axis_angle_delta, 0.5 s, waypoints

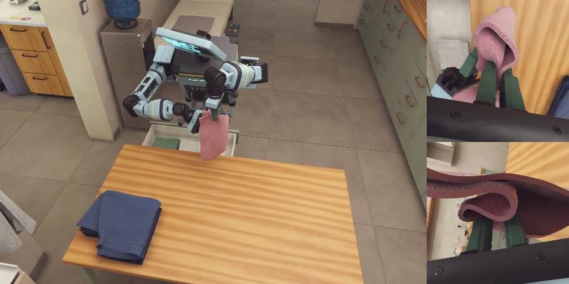R 565 118 1014, 50 85 -17, 35 -38 -86, 15. L 595 140 1136, 0 0 -100, 99 -16 0, 6. Base. Camera 1671 326 2033, -71 -13 -69, -17 98 0

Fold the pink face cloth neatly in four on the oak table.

right position: 0.0 0.0 0.0
left position: 0.0 0.0 0.0; rotation: -0.21 -0.65 -0.73 0.1; gripper: 0.0
base: 0.0 0.0 0.0
